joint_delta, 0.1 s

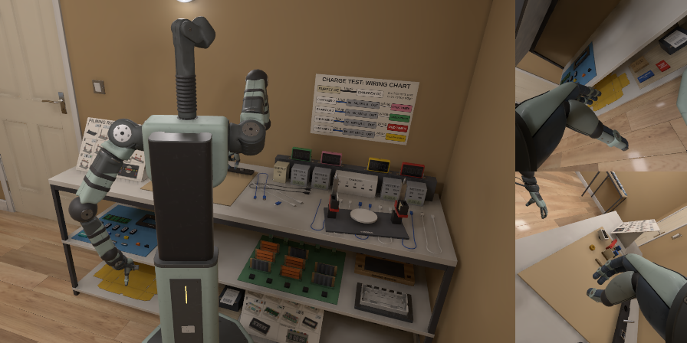R joints 127 4 -11 109 -43 -8 -72, 459 -141 936, 2 0 -100, 29 96 0, 17, tips 13 25 104, 20 54 105, 5 54 105, -8 34 56. L joints 154 146 -44 65 -26 -1 -131, 167 304 527, 1 -2 -100, -100 0 -1, 81, tips 13 10 103, 18 -89 104, 3 -90 105, -11 -90 102. Torso joints 782. Base. Camera -1147 -175 1620, 91 -5 -40, -4 -100 3

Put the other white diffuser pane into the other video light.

R472445571418543508604501t500500500i500500500m500500500r500500500 Lt500500500 B500500500
